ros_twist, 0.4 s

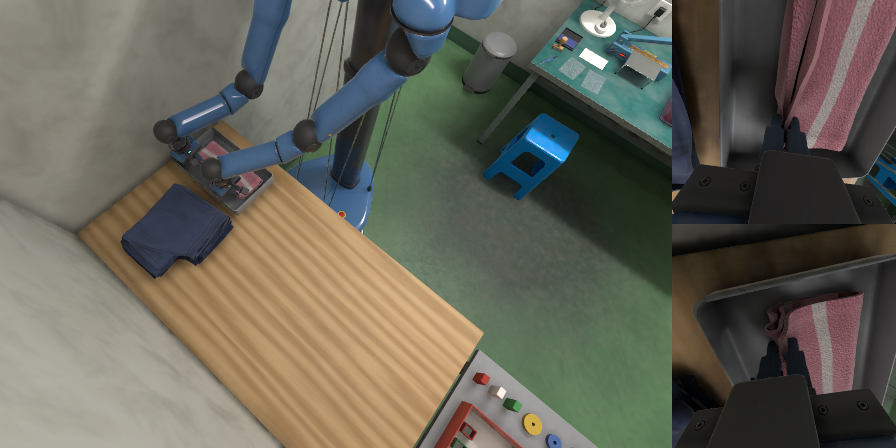R 508 -305 43, -19 1 -98, -98 -2 19, 11. L 503 -114 43, -19 -8 -98, -98 -3 19, 8. Base. Camera 741 486 1178, -32 -18 -93, -65 76 8

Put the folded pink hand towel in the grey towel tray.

right_twist: {linear: {x: 0.008, y: 0.002, z: -0.012}, angular: {x: 0.00, y: 0.03, z: 0.00}}
right_gripper: {position: 0.006}
left_twist: {linear: {x: 0.007, y: 0.002, z: -0.011}, angular: {x: 0.00, y: 0.03, z: 0.00}}
left_gripper: {position: 0.007}
cmd_vel: {linear: {x: 0.000, y: 0.000}, angular: {z: 0.000}}
